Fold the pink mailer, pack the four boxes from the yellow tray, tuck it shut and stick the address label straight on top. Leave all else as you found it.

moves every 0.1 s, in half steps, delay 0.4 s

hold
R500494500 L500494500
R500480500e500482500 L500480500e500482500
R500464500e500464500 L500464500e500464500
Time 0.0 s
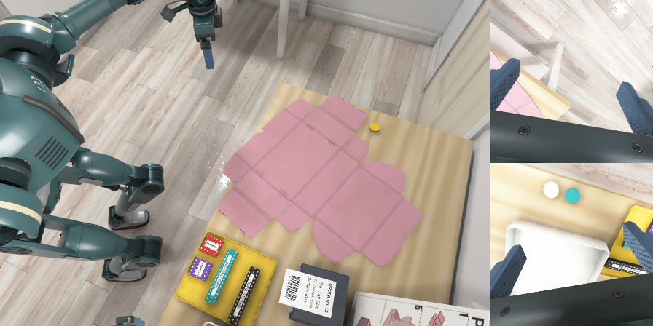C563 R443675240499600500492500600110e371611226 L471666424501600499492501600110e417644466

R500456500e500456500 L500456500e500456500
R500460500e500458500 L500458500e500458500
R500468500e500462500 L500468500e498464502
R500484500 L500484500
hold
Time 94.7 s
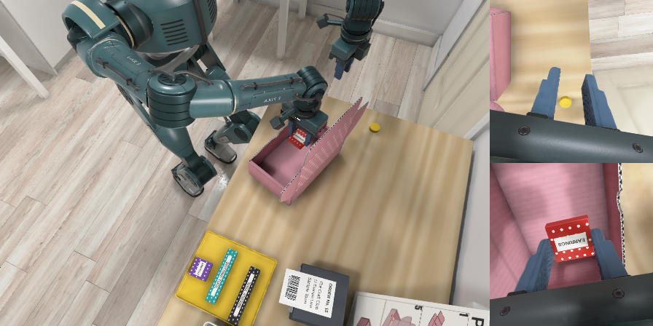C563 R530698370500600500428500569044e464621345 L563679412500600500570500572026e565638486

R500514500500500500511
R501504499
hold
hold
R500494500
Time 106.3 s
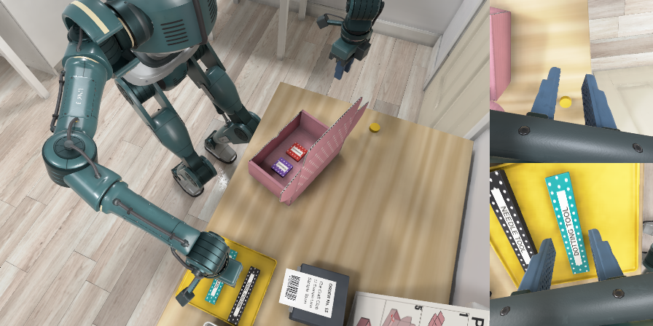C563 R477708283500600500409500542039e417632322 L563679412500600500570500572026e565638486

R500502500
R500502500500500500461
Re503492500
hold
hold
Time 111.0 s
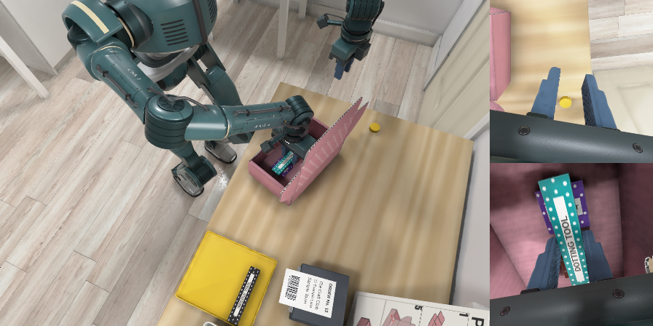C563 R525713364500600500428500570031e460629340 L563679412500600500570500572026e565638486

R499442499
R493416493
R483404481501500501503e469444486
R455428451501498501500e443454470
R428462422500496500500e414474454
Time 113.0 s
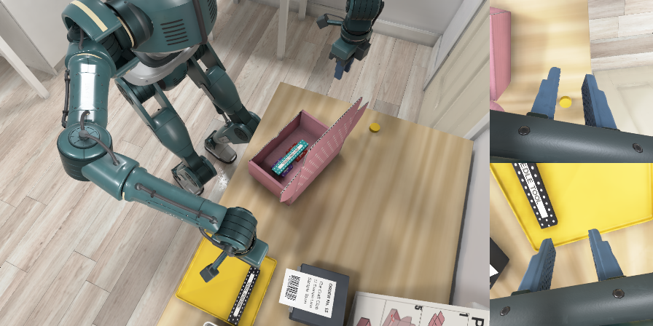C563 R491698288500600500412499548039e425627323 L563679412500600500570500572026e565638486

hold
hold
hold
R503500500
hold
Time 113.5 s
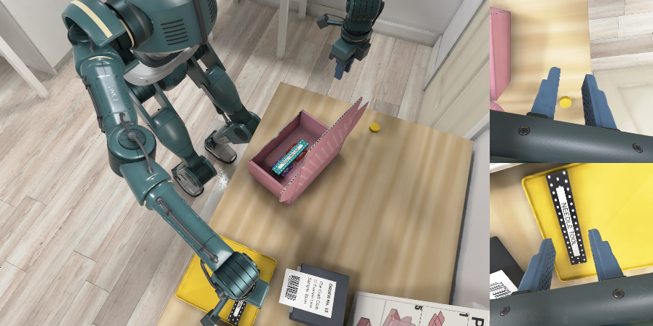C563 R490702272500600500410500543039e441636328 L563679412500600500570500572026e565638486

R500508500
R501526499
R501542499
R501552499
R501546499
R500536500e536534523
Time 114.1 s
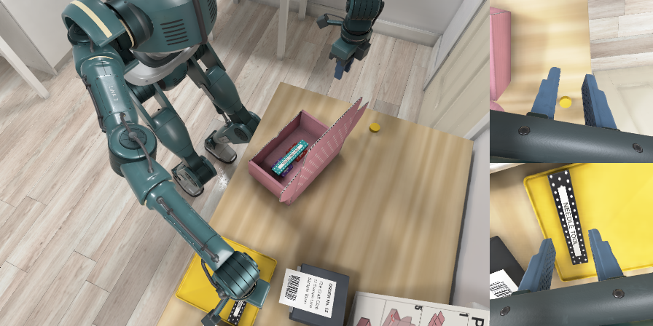C563 R491702272500600500410500543039e442637328 L563679412500600500570500572026e565638486

R499522501e524522515
R497514503e506510503
R499506501500500500500e499502496
Re497500494
hold
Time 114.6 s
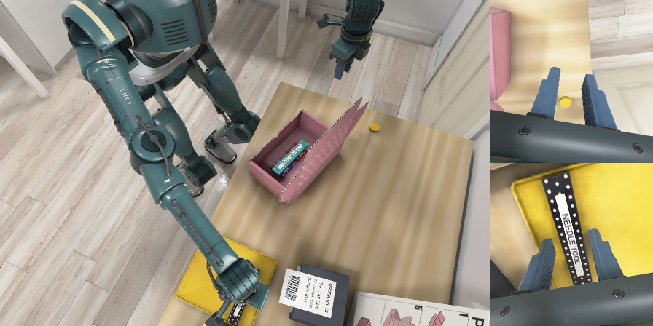C563 R491713272501600500410501543039e449646333 L563679412500600500570500572026e565638486

hold
R500500500500500500461
hold
hold
hold
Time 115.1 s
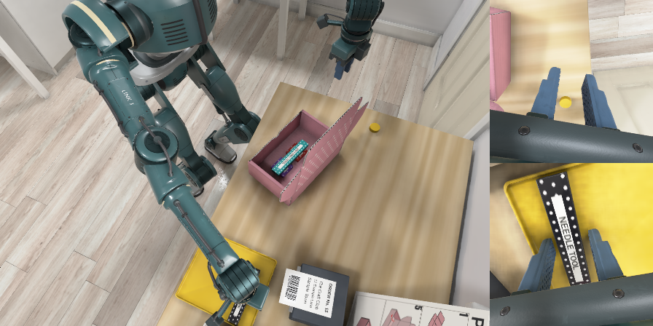C563 R491715272500600500410500543039e449647333 L563679412500600500570500572026e565638486

hold
hold
hold
hold
hold
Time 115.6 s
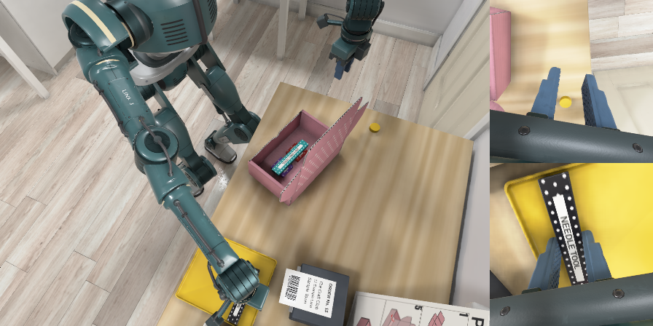C563 R491715272500600500410500543025e449647333 L563679412500600500570500572026e565638486

R501472496
R501444499
R502430510500502500500
R498432523e433438463
R499438535500504500500
R500456558501506499500
R502476579503508500500
R502484596503510500500
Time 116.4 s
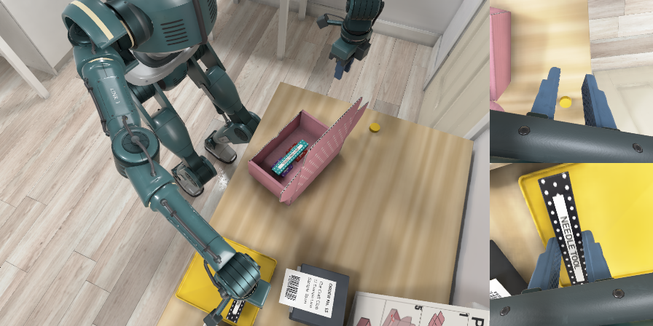C563 R491704273500600500410500543025e442640329 L563679412500600500570500572026e565638486

R502486613501512501500e448472494
R501486626500514500500e459470497
R501486629503514500500e470476499
R507488629503514500500e490478502
R521492628503514500500
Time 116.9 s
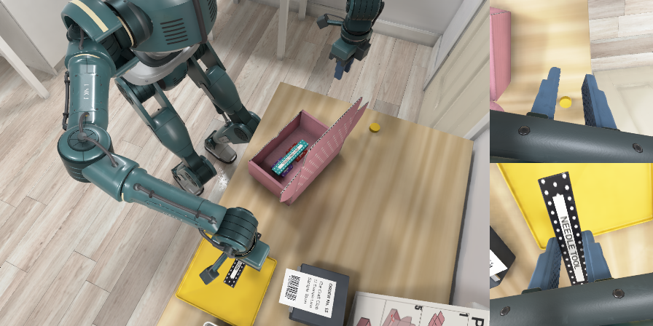C563 R491695293500600499413500550025e425628323 L563679412500600500570500572026e565637486

R541494622503514500500
R564498612503512500500
R581502603501512501500e595490525
R590502597500512500500e601492533
R585502590500510497500e594498538
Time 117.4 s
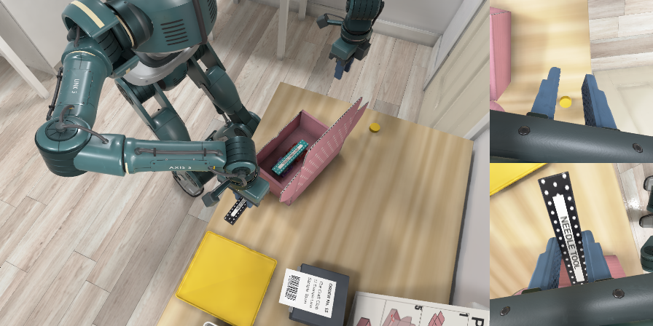C563 R494691327500600499421500561025e419622323 L563679412500600500570500572026e565638486

R577504582501506499500e586504541
R564502569e570502540
R551500554
R535500536
R516500518
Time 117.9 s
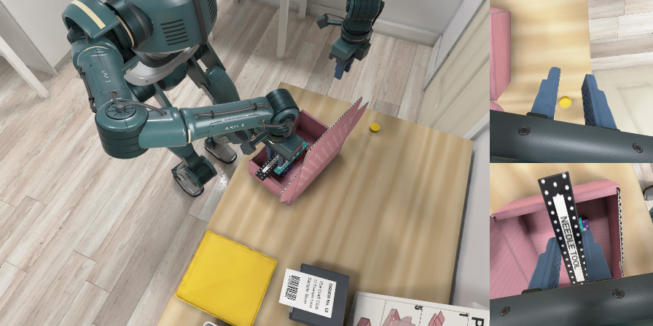C563 R515692353500600500428500569025e443620330 L563679412500600500570500572026e565638486

hold
R500500500
hold
R501508499 L503492497500492506504
R499530499 L505472489502474518500
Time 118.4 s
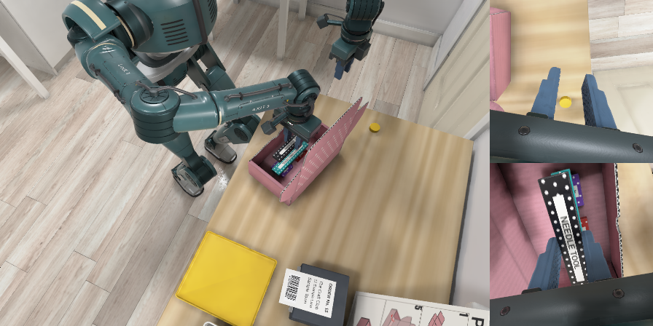C563 R525692364500600500428500570025e456621338 L563679412500600500570500572026e565638486

R499550499 L508450480501454531500
R500562500 L511430471499438541500e501480473
R501558499 L513418463501428548500e501476467
R500548500e503514503 L515416456501426551500e498478465
R500534500e501514501 L512422447501426551500
R500518500 L506430433500424550500
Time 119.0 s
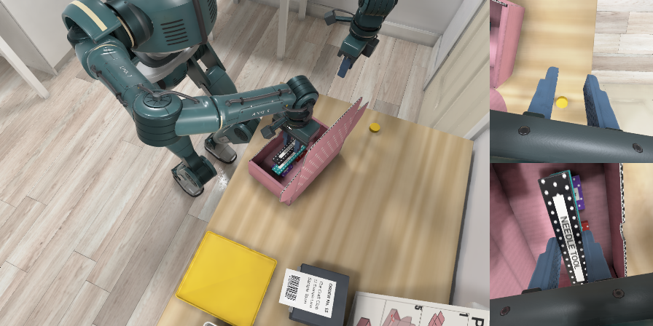C563 R525698364500600500428500569025e457625338 L564673409487599499555508583030e565636483

R500508500500500500511 L501442418500424550500
R500504500 L495458407500424550500
R500492500 L490476401499430547500
R500464500 L483490403499444538500
R496436499500500500464 L474504411500462525500
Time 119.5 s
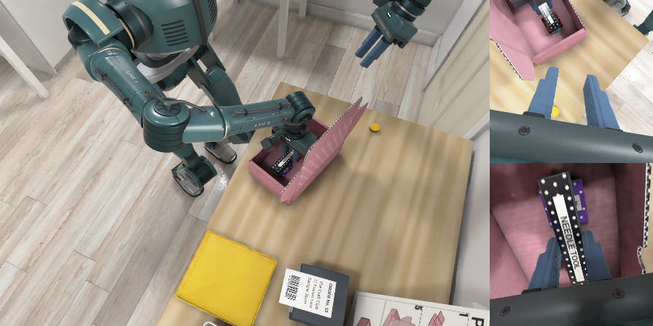C563 R525709364500600500428500569025e458630339 L567652396450583476482517597030e565631474

R489418495 L467522427500480511500
R471422486500500497500e461452480 L465534444
R443452473497500492500e427460460 L471532464
R419484461495500485500e401476450 L480522478
R409500457494500480500e384488450 L490512490
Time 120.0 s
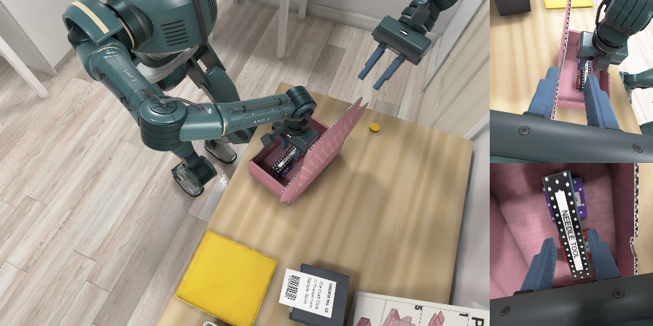C563 R524702364500600500428500569031e457627338 L563646371444562446430499571030e563635465

R419510463494498480500
R442528474495498485500
R466542484497500492500
R486538492
R496526499 L500500500
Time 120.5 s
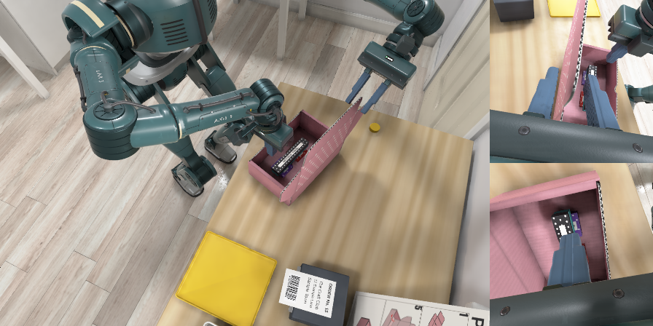C563 R508691356511599497429510569000e436618328 L557652362445562444428498569030e562638460

hold
hold
hold
hold
L501500499500500500470
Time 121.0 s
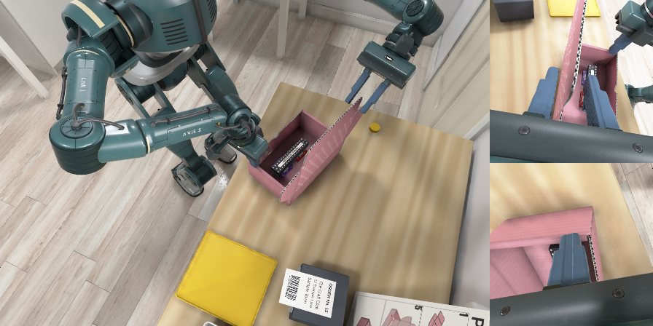C563 R500698352520598494429519568000e425622324 L557652362445562444428498569030e562638460

hold
hold
hold
hold
hold
hold
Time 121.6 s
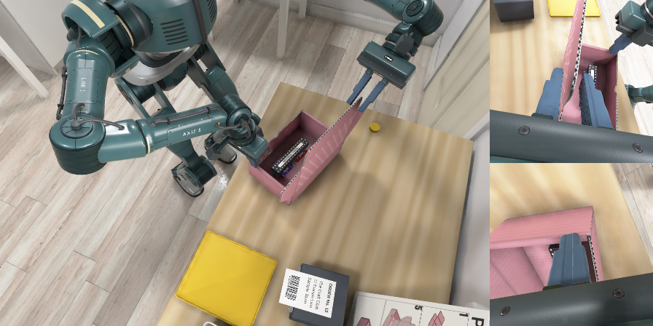C563 R500698352520598494429518568000e425622324 L557652362445562444428498569016e562638460

hold
L499502501493500493500
L492504506474502475500
L486506512457502458500e516522585
L483510514452502451500
L485514513451502450500
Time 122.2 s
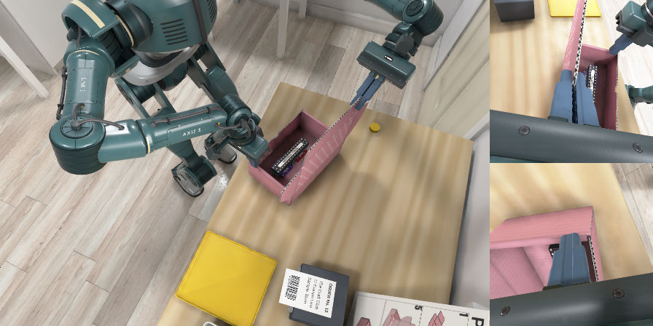C563 R500698352520598494429518568000e425622324 L557652362445562443428499569002e562638461

L486518512449502449500
L487520510451502450500
L489522509452502451500
L492524506451502450500
L493526504451502450500
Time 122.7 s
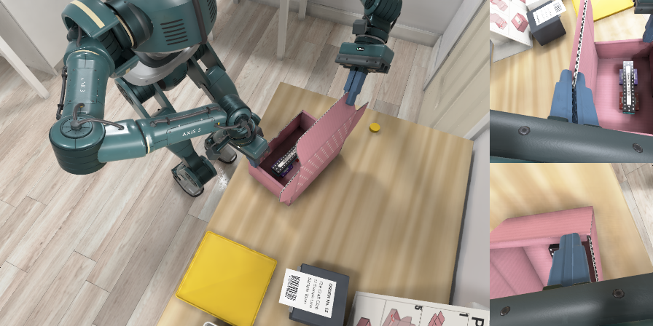C563 R500698352520598494429519568000e424622324 L553653366470553421439553559002e564643479

L494526503452502451500
L496526501452502451500
L497526500452502451500
L500526497452502451500
L501524496452502451500
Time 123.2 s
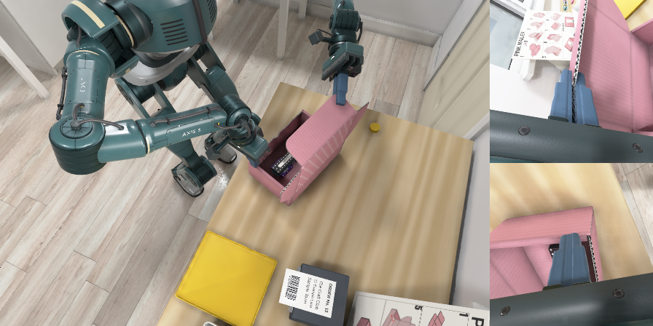C563 R499698352520598494429519568000e424622324 L551658368488521403475594523002e562654495

L506522494454502450500
L504514496471500469528
L501494499513500512500
L499482501550500549500
L497474503565500565500
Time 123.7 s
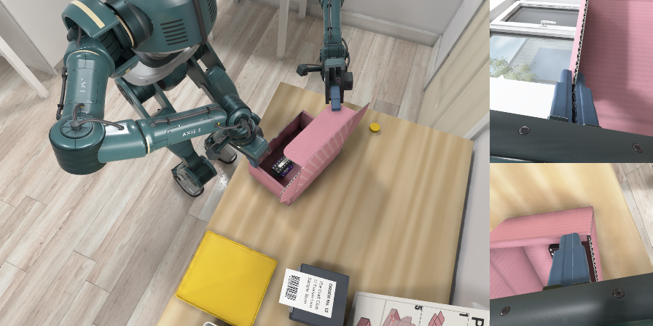C563 R500698352520598494429519568000e424622324 L550665368488481402521595479002e558662497

L497478500565500565500
L500480497559500557500
R497510500 L504480504546502544500e517454486
R499496499 L509480525527502526500
R496480493 L512480545513500512500
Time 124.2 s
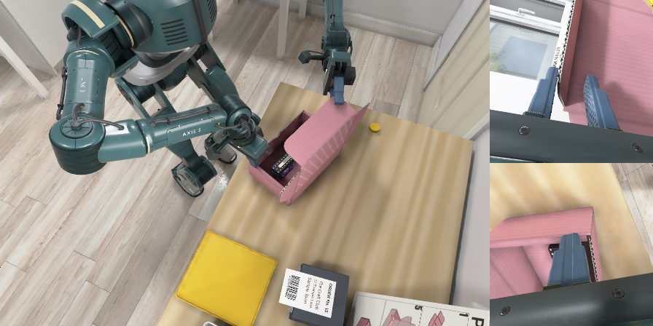C563 R500698352520598494429519568000e425622324 L550661369490505401493600505030e559660498

R491464480 L511478552509500508500
R488452466503500500532 L509480545507506501503
R486442451510500498500 L512488525501520484500
R489434445516498498500e450484500 L516494510495538468500
R499430443516498498500 L517494505493552455500
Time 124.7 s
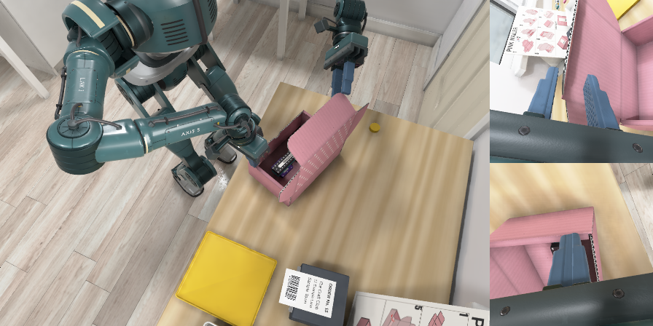C563 R499695351519598494429518568000e424621324 L552655375484530406465587534030e561651499

R509430445516498498500 L520494508493560446500
R514432445518500498500 L521494509493562444500
R517432444518500498500 L524496509493564444500
R520432444517498497500 L527498509493564444500
R527444449517498497500 L528502508493562444500
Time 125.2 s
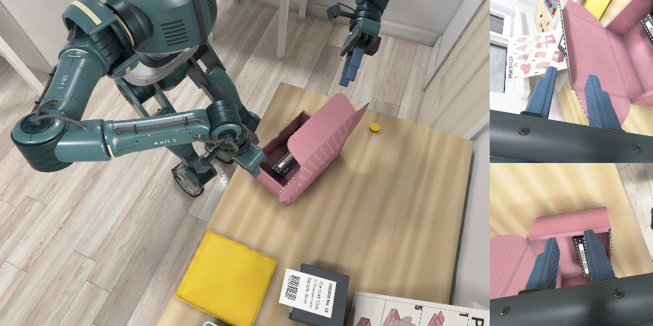C563 R497678338520598505429511569032e412617323 L556652381465536414499592539033e561652500

R546470455516500498500e555494506 L528508505493562444500e506460431
R557498466511500500500 L528516499493562444500
R555516481506500500500 L527522495493562444500
R539520491 L524526492493562444500
R518512495 L521528490493562444500
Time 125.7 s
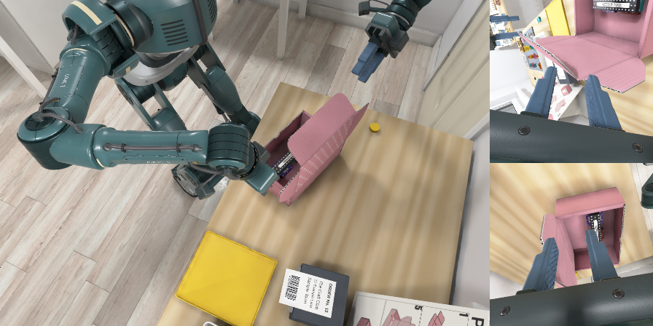C563 R503661323522595522428501569032e416616324 L563651383445556439563577514033e564649482

L520528488493560444500
L517528488493560444500
L515526487493554449500
L514522488495544459500e497484486
L510514493497530472500
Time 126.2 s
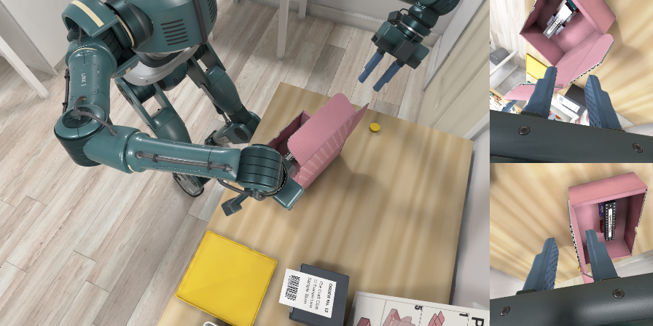C563 R513663319522594526428498569032e429618326 L569658381453581465587535465033e563639464

L504506496498514487500
L501502499500504497500
hold
hold
hold
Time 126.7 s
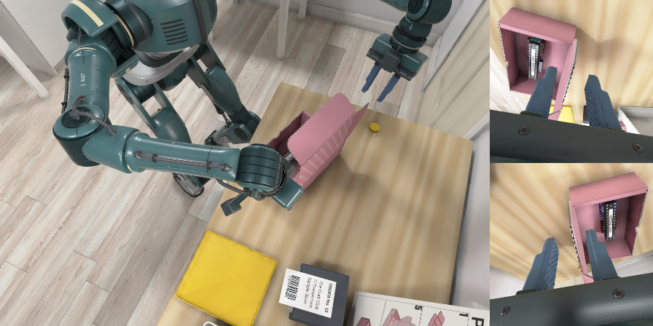C563 R513663319522594526428498569032e429617325 L573663379475594476572502431033e561635458

R503524508499502499500 L493524493499502499500
R506544514 L487548485
R507546513499502499500 L488548486
R509532508499502499468 L493534490499500499467
R504518504 L496516496
R501506501 L499506499500500500500
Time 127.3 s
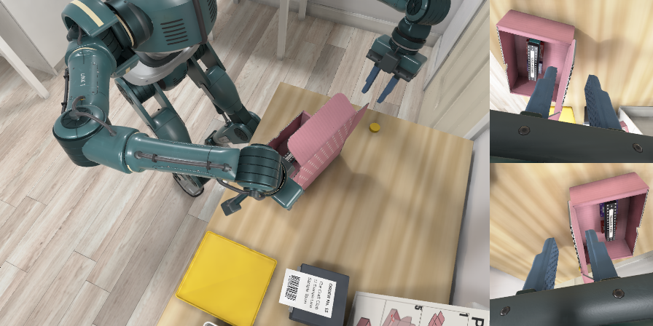C563 R513665320523594525428499570032e429618325 L572665378475594476571501430033e561636458

hold
hold
hold
hold
hold
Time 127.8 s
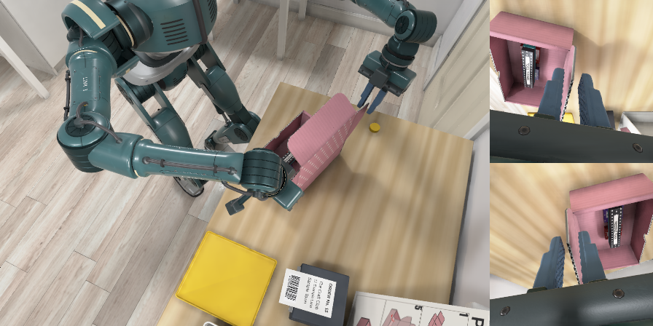C563 R515673322524594524429500571013e429622325 L571673376476594476571500430013e561640458

R499500501500504500500 L497500503500496500500
R493500510500530500500e474484498 L489500509500470500500
R486498520499560499500 L478500515501440501500
R485498530499576499500 L468500516501424501500e512510554
R487498534501580499500 L465502513501418501500e509502542
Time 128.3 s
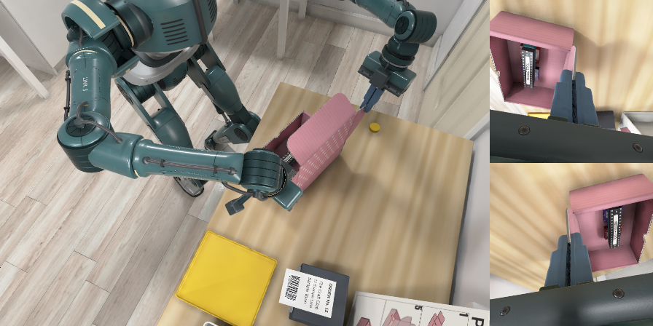C563 R515673322524594524430499571002e429622325 L570673376476594476571500430002e561640458

R494500538500582497500 L462502508500416500500e505502527
R498500540499584496500 L461504506499418499500e502500507
R502500541498582493500 L459504502497418497500e500498497
R506502542497582492500 L459506497494418497500
R508504541497578489500 L460508492491422497500
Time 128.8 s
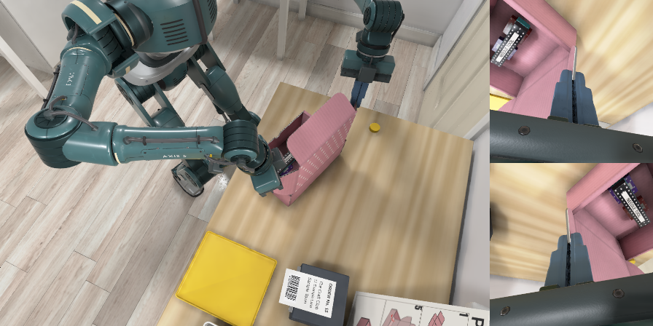C563 R511673328533594506482500598002e419616324 L564672379495594466599499484002e563642469

R511506538495572485500 L463510492487426496500
R509508534493562482500 L467512494483436492500
R505512530490552479500e547482520 L470516496479450491500
R495518528484532473500 L473522505474470484500
R485526524475512471500 L476528516471488475500
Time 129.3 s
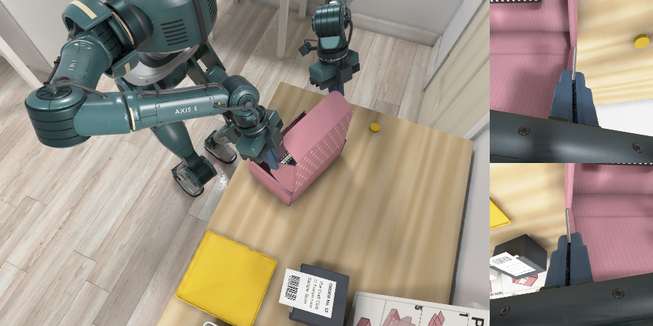C563 R511674339533591476556501583002e423606328 L553673379525591467583498556002e563643467

R481532523470500471500 L478534520470500471500
R479536522468496470500 L481538520470504468500
R482538519468496470500 L483540520470504468500e498536528
R485540516467496471500e548578496 L485542519471504467500e493536521
R488540513468496472500e537602491 L489540514474504469500e490538516
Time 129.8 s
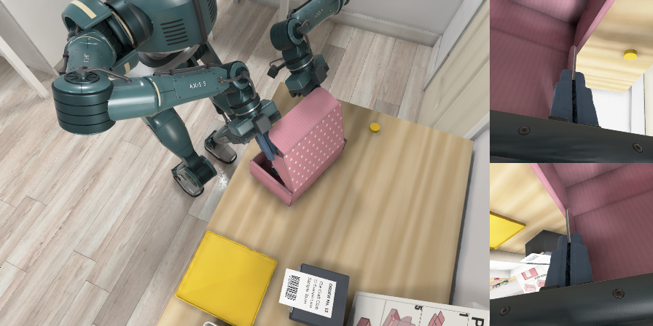C563 R510679346543576450579496561002e434603332 L546678380550576458561505579002e561648463

R487536510471496475500e525608494 L490538510475504471500e489538512
R492534509474496478500e517596497 L493536507478504474500
R494530506477496481500e513582504 L494532506481504476500e496518501
R497520503486498489500 L497520503490504485500e493520504
hold
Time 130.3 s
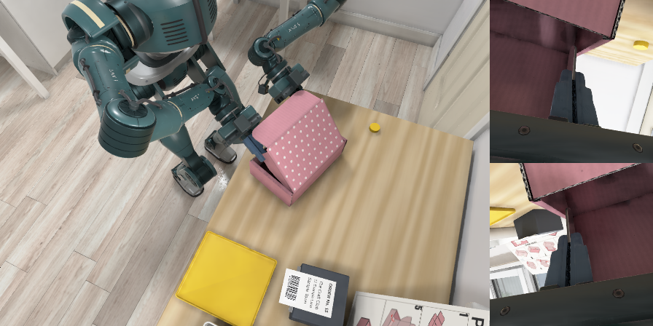C563 R505689350562543434575493566002e444620331 L542689385567543439565507576002e560658470

hold
L499500499501500501500
hold
hold
R501502501500498500522 L500502497501502501522
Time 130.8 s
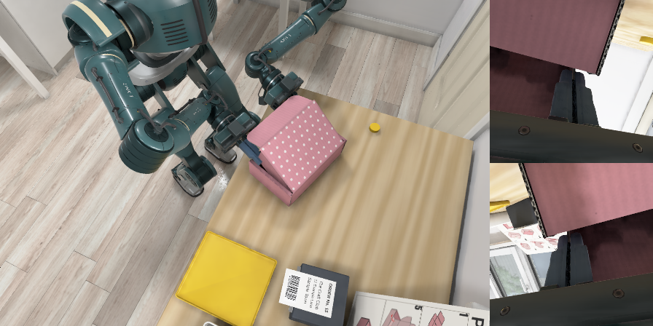C563 R504694351566526430574494567002e448637331 L541694386570525434567506574002e558665472

hold
hold
L503498500501500499500
R497498500 L500498503
R485494510e490514496 L489494514
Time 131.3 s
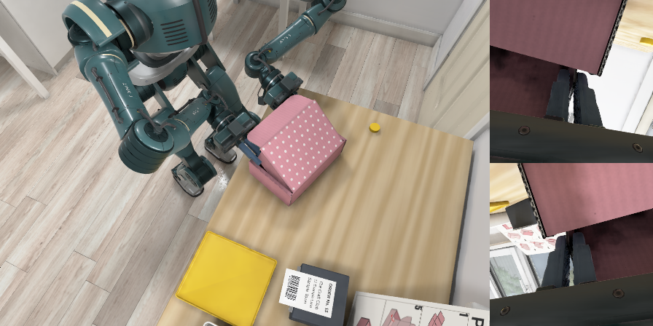C563 R504694351567526430573494568011e447637331 L541694386570526433568506574011e558665471

R472490518e480526492 L484490529
R460490495e447526477 L505490541
R454490464e412516465 L533492546
R455494449e395510465 L550494543
R464494448500498503500e391504472 L552494533500500503476
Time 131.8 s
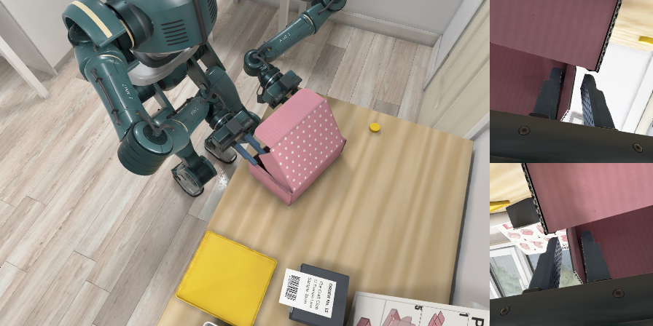C563 R502693353567526430573494568024e447638331 L539693388570526434568505573024e558665472

R489490451499484518500e378482477 L548494510509504514500
R513486454499466535500e374456487 L546494489518510528500
R522482457501454548500 L543492481525516538500
R520480461500448555540 L539494482528518546500
R518474470502448552540e425430514 L531492482528518546500
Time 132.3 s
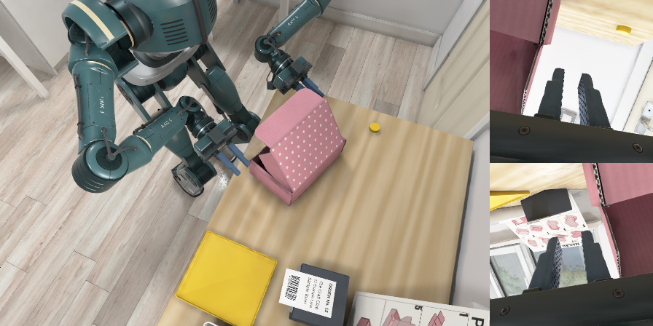C563 R492691343568528432572496569024e424642323 L549691398569528433568506573013e561659487

R515472484504454545539e464436515 L519494483525516541500
R514470491502458541500e499420516 L512494484522514538500
R513468498499460541500e517416517 L497500489521512536500
R507466510499462541500e524436515 L472506495521514536500
R503468517501462542500e527458509 L455510498522514535500
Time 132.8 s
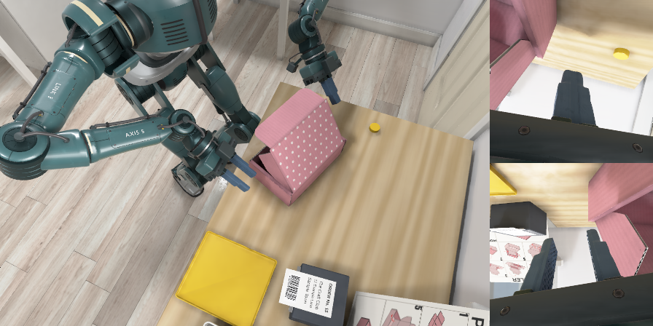C563 R497686333571560463532519593040e397625323 L560689393542564436574516565000e563642498

R502468524501458545500e534478502 L448514500522514535500
R502462535501448554500e559474504 L439520500523514536500
R499456547503440564500 L439526500519512532500
R504452554503436566500 L459534499510506518500
R507456556503440561500 L482536502504502507500
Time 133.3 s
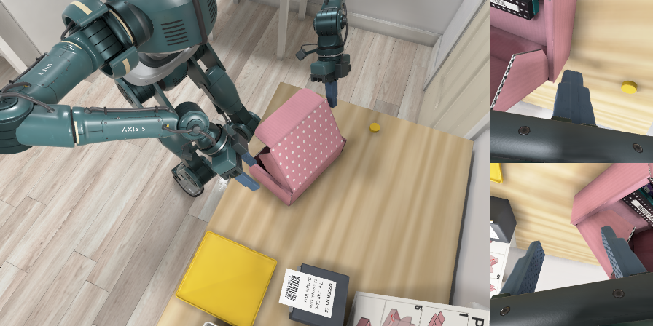C563 R499677334552584486488523597065e400608327 L554690391510584447575529560000e564634494

R517464558502460541500 L494530500
R527470556500480523500 L500520500
R534476555500492508500e557480530
R542486552e549482530
R552494541 L500512500501500499500
